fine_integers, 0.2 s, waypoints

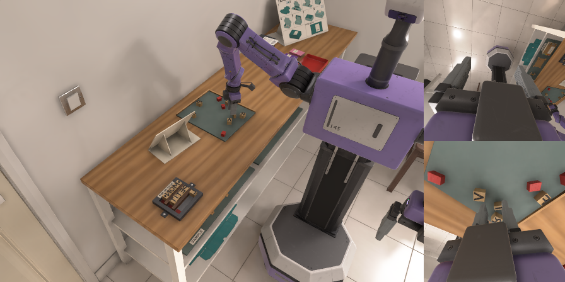R -17 -554 64, 1 0 -100, -66 -75 -1, 31. L 573 191 470, 0 0 -100, 0 -100 0, 94. Base. Camera 1018 36 1033, -58 -40 -71, -57 82 0
-1745,-55411,6357,-29349,11110,-96,3145,57273,19095,46961,-31416,1,-2,9400,0,0,0

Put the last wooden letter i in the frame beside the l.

-2862,-55639,5999,-29307,11402,-22,3145,57327,19133,46925,-31410,6,-7,9400,3,0,4
